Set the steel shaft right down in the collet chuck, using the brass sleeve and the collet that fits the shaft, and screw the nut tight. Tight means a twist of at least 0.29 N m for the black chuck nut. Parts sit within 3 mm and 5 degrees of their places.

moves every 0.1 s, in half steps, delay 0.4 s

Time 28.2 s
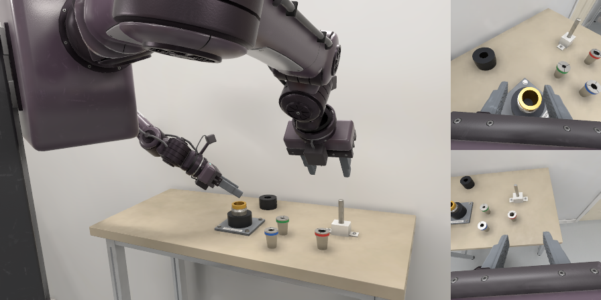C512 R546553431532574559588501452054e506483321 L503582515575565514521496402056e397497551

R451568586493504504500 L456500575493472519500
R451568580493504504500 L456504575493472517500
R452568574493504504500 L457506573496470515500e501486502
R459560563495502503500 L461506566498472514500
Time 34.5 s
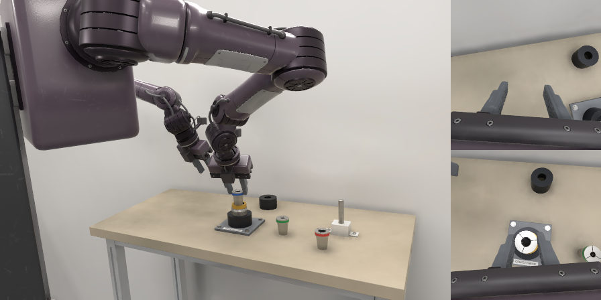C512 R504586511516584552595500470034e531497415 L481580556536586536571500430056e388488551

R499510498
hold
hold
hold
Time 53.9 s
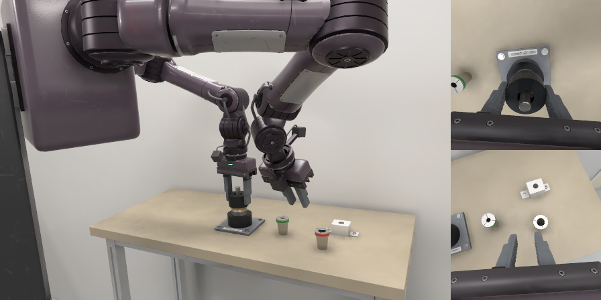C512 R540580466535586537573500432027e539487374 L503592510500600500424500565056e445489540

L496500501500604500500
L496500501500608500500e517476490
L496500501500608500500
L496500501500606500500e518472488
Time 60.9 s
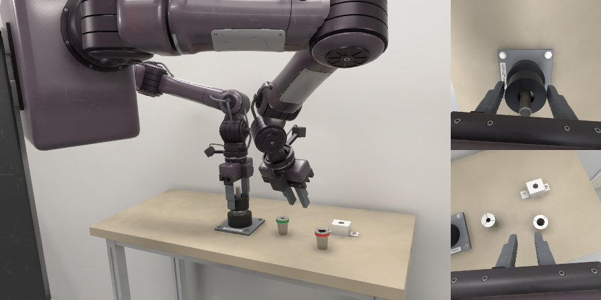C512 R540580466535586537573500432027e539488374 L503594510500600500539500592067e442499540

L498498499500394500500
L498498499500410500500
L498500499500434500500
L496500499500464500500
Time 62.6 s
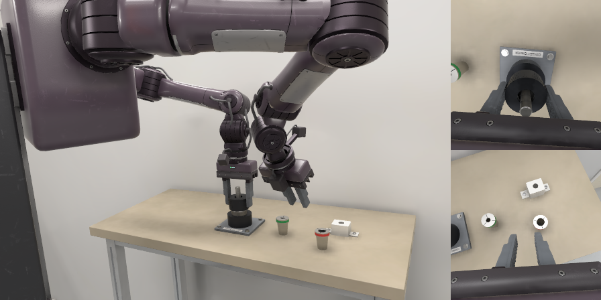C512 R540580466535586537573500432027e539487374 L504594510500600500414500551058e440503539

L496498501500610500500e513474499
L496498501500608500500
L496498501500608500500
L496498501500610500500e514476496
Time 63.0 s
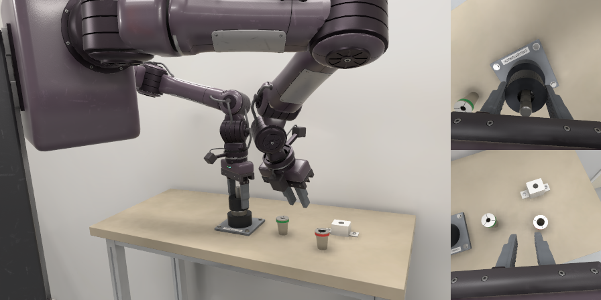C512 R540580466535586537573500432027e539488374 L504594510500600500471500596058e442499540

L496498501500610500500
L496498501500608500500
L496498501500610500500e516470494
L496498501500610500500
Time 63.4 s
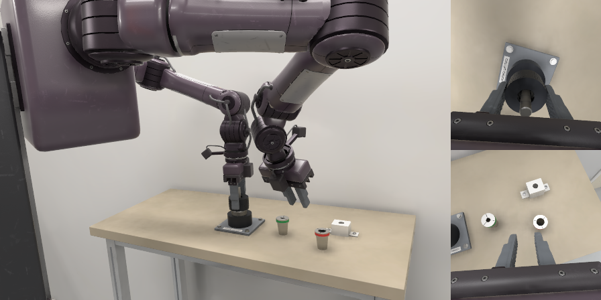C512 R540579466535586537573500432027e539487374 L504594510500600500551500586058e444493540

L496498501500608500500
L496498501500608500500
L496498501500610500500e522466488
L496498501500610500500
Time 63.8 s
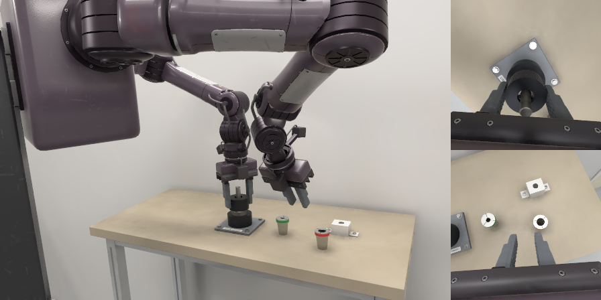C512 R540580466535586537573500432027e539488374 L504594510500600500598500520058e446487539

L498498501500608500500
L498498501500608500500e513482489
L498498501502610501500e511494491
L498498501502610501500e505504495
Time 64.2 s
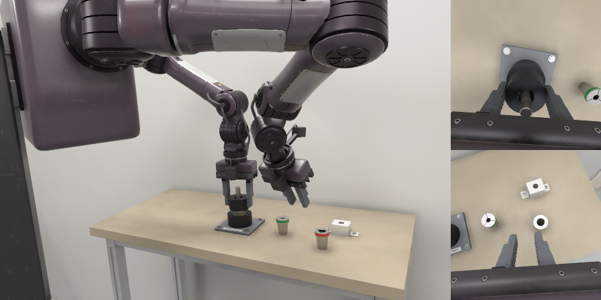C512 R540579466535586537573500432027e539487374 L504594510500600500580500441058e450480537

L498498501502608501500e505504495
L498498501500608500500e502502499
L498498501500610500500e505500495
L498498501500610500500e505500495
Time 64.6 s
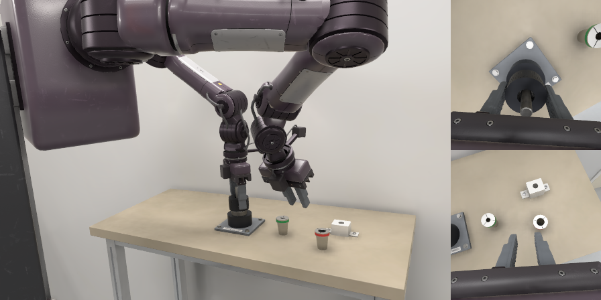C512 R540580466535586537573500432027e539488374 L504594510500600500510500401058e451478536

L498498501500610500500e505500495
L498498499500610500500e502504499
L496498499500608500500
L496498499500608500500
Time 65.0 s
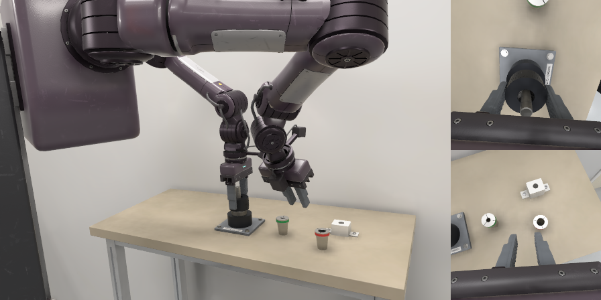C512 R540579466535586537573500432027e539487374 L504594510500600500433500426058e451478536

L496498499500610500500
L496498499500606500500
L496498499500588500500e522472475
L497498497500566500500e536452452
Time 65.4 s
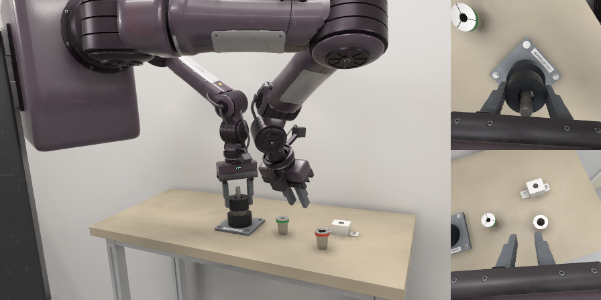C512 R540580466535586537573500432027e539488374 L504594510500600500400500499058e452475534

L497498497500536500500
L496498499502512501500
hold
hold
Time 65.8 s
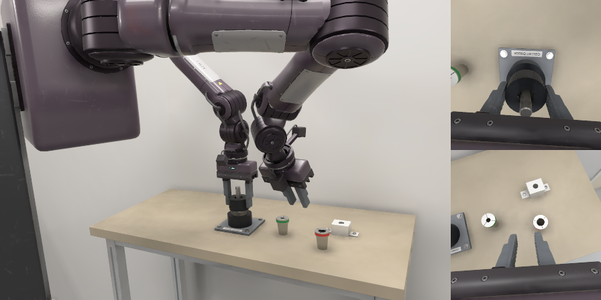C512 R540579466535586537573500432027e539487374 L504594510500600500421500562058e458467528

L496498499502498501510
L496498499502498501509
hold
hold
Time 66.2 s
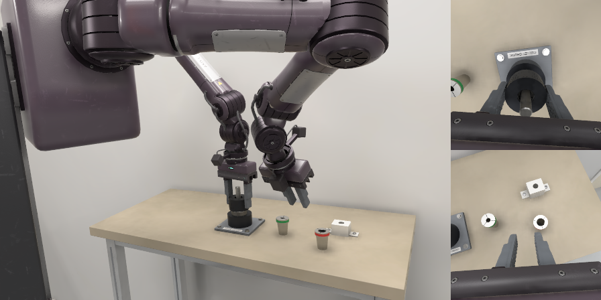C512 R540580466535586537573500432027e539488374 L504594510500600500425500566058e458465526

L498498499500492500500
L498500501500456500500
L498500501500414500500e481538530
L498500501501394498500e469562543
L498500501501390498500e465566542
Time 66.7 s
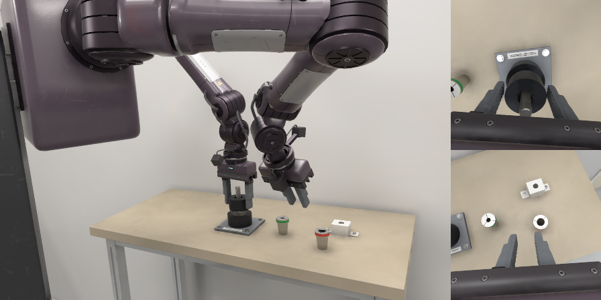C512 R540579466535586537573500432027e539487374 L504594509500600500424500565067e458465526

L498498501500392500500e472562527
L496498499500392500500
L496498499500392500500
L498498499500392500500
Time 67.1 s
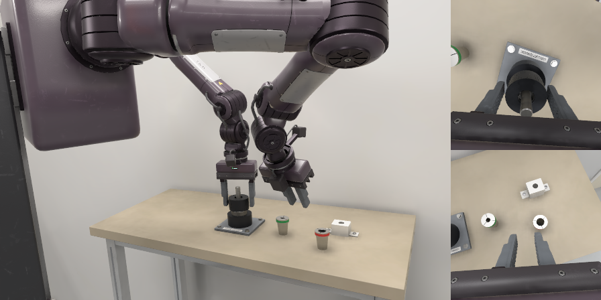C512 R540579466535586537573500432027e539487374 L504594510500600500400500506067e452476535

L498500499502392501500
L498500499502392501500
L498498499501390498500
L498498499501390498500
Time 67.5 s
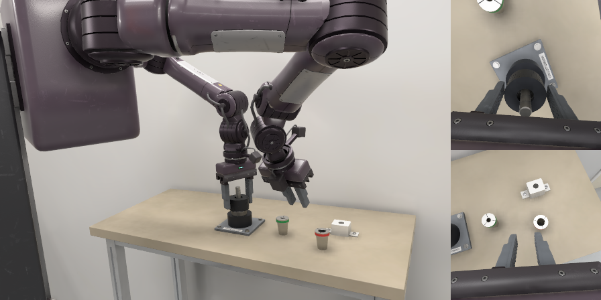C512 R540579466535586537573500432027e539488374 L503594510500600500428500430067e447485538

L496500499500392500500e496518499
L498500499500392500500
L501498498501392498500e499520498
L497500497500390500500
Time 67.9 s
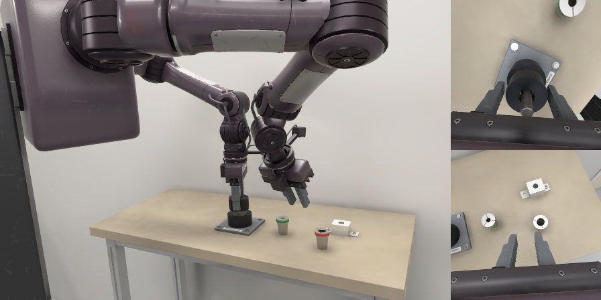C512 R540580466535586537573500432027e539488374 L504594510500600500504500400067e444491540

L496498499500392500500
L498498499500392500500
L498498499502390501500e499518496
L498500499500390500500e505500497
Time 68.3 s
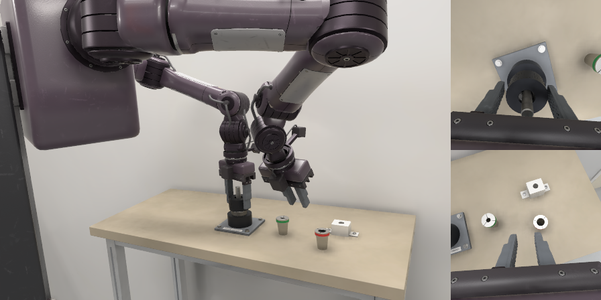C512 R540580466535586537573500432027e539488374 L504594510500600500576500435067e443495540

L498500499500392500500
L498498499500392500500e505500497
L496498499500390500500
L498496499500390500500e503502497
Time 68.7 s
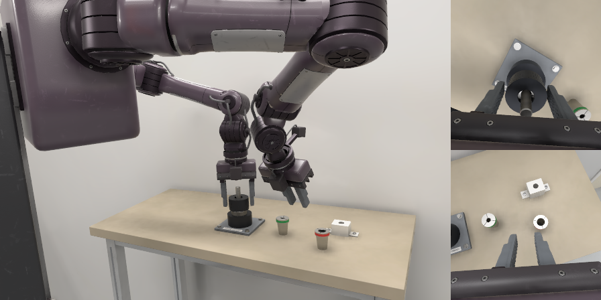C512 R540580466535586537573500432027e539488374 L503594510500600500599500513067e442499540

L496500501500392500500e507492498
L498500499500392500500
L498498499500390500500e503506497
L498498499500390500500e505498497
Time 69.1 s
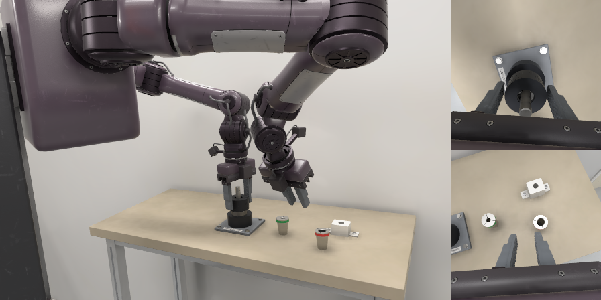C512 R540579466535586537573500432027e539487374 L504594510500600500557500583067e441500540

L499498498500392500500
L498500499500396500500
L496500499500412500500
L496498499500434500500e503506497
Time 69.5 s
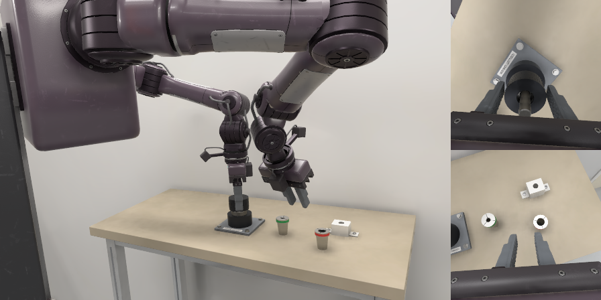C512 R540579466535586537573500432027e539487374 L504594510500600500477500597067e441499540

L498498499502462501500
hold
hold
L496498499500502500479
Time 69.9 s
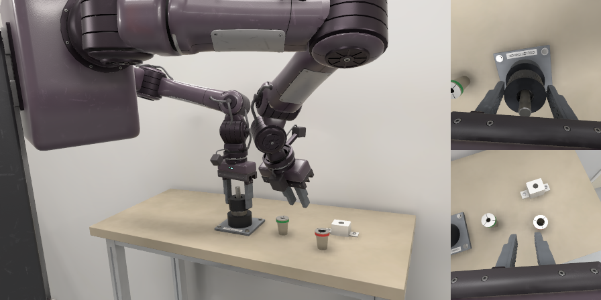C512 R540580466535586537573500432027e539488374 L503594510500600500418500558067e440503539

hold
hold
hold
hold
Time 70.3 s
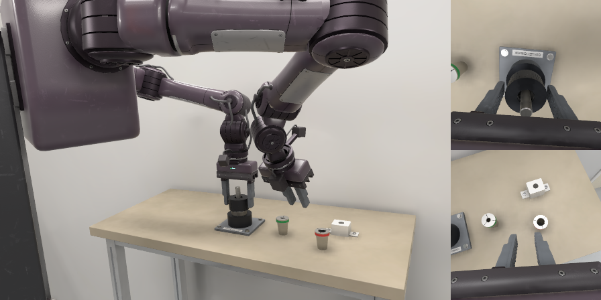C512 R540580466535586537573500432027e539488374 L504594510499600500413499549067e441503539

hold
L498500501500508500500
L498500501500546500500
L498500501500586500500
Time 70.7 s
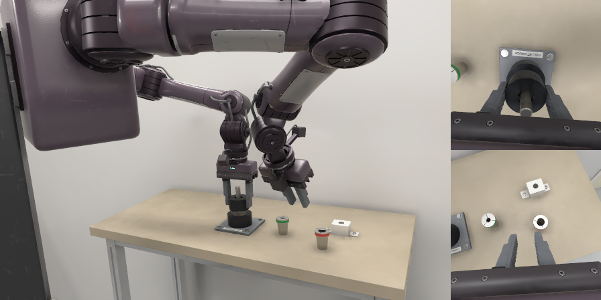C512 R540580466535586537573500432027e539488374 L504594510500600500413499549057e441503539

L498500501500606500500
L498500501500608500500
L498500501500608500500e513474499
L498500501500610500500
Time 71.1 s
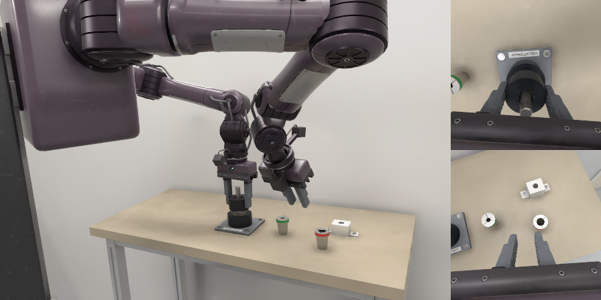C512 R540579465535586537573500432027e539488374 L504594510500600500435499576057e441501540

L498500501500610500500
L496500501499608502500
L496500499499608502500e516474494
L496500499499610502500
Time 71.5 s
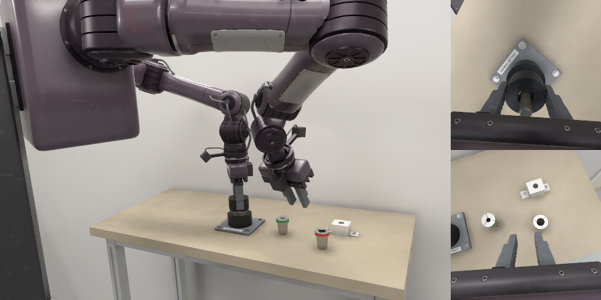C512 R540579466535586537573500432027e539487374 L504594510500600500512500599057e443496540

L496500499499610502500
L496500499499610502500e522472489
L496500501499608502500
L496500501499608502500
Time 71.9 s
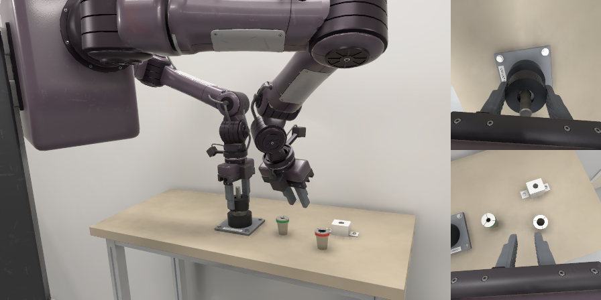C512 R540579466535586537573500432027e539487374 L504594510500600500581500558057e445491540

L496500501501610502500
L496500501501610502500e525470484
L496500501502608501500
L496500501502608501500e516484486
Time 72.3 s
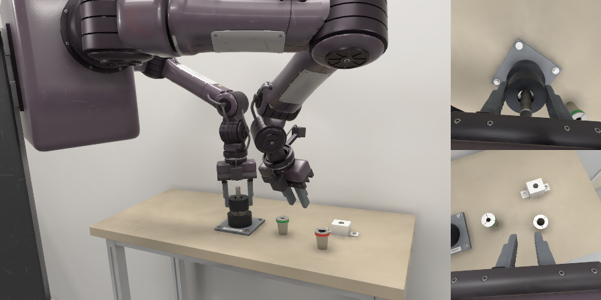C512 R540580466535586537573500432027e539488374 L504594510500600500598500479057e447484538

L496500501502610501500e511494491
L496500501502610501500e508500494
L496500501502610501500e505504497
L496500501502608501500e505502497
